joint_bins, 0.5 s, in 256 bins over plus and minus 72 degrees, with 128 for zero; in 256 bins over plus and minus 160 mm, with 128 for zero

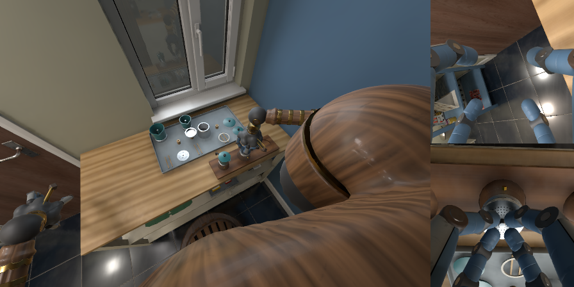R joints 93 79 -118 132 62 -77 0, 407 -421 105, 0 0 -100, 70 71 0, 15, tips 0 -18 178, 17 0 178, 0 17 178, -17 0 178. L joints -68 -49 71 127 11 -73 120, 560 577 155, 59 40 -70, 28 -92 -29, 90, tips 0 55 179, 54 0 179, 0 -55 179, -54 0 179. Torso joints 467. Base. Head -29 57. Camera 95 -34 858, 48 -26 -83, -48 -88 0

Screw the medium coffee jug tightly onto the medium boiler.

128 129 130 130 130 127 128 51 128 122 129 135 128 129 128 135 129 121 128 129 128 128 128 128 128 128 128 117 128 128 128 128 128 128 128 128 128 128 128 128 128 128 128 128 128 128
